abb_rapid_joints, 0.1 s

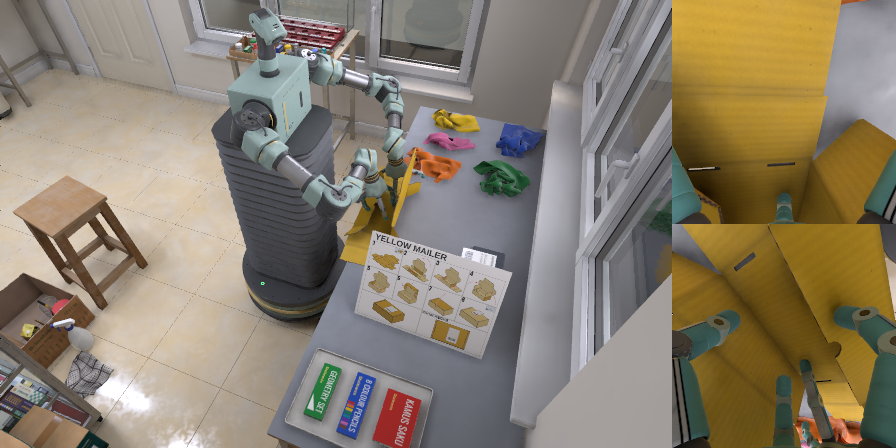R joints 69 19 -97 111 80 -102 6, 451 -29 814, 31 2 -95, -49 86 -15, 94, tips 0 -53 146, 52 28 145, -46 26 147. L joints 63 33 -94 102 84 -97 -40, 466 169 756, 14 11 -98, 79 59 18, 142, tips 0 109 127, 96 -55 129, -96 -55 128. Torso joints 385. Base. Camera 752 -1170 2036, -27 61 -75, 93 37 -3
T_ROB_R: MoveAbsJ [69.1,19.3,-97.4,110.5,80.0,-101.9,6.2], vmax, fine, tool0;
T_ROB_R: g_MoveTo 94.2;
T_ROB_R: Set_thumb [0.0,-53.3,146.2];
T_ROB_R: Set_index [51.5,28.5,145.3];
T_ROB_R: Set_middle [-46.0,26.4,146.8];
T_ROB_L: MoveAbsJ [63.2,33.1,-93.7,101.8,83.6,-97.2,-39.6], vmax, fine, tool0;
T_ROB_L: g_MoveTo 142.1;
T_ROB_L: Set_thumb [0.0,108.6,127.2];
T_ROB_L: Set_index [95.6,-54.8,128.5];
T_ROB_L: Set_middle [-96.2,-55.0,128.1];
Set_torso [384.7];
Set_base [0.0,0.0,0.0];

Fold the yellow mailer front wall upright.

T_ROB_R: MoveAbsJ [67.7,19.2,-98.2,110.0,75.1,-102.1,7.3], vmax, fine, tool0;
T_ROB_R: g_MoveTo 77.7;
T_ROB_R: Set_thumb [0.0,-53.5,146.2];
T_ROB_R: Set_index [25.5,18.5,147.3];
T_ROB_R: Set_middle [-46.0,27.1,146.5];
T_ROB_L: MoveAbsJ [62.3,32.2,-94.9,101.3,81.3,-97.9,-38.5], vmax, fine, tool0;
T_ROB_L: Set_thumb [0.0,109.1,127.5];
T_ROB_L: Set_index [88.5,-54.8,132.2];
T_ROB_L: Set_middle [-87.4,-57.1,131.9];
Set_torso [383.9];
Set_base [0.1,0.0,0.0];
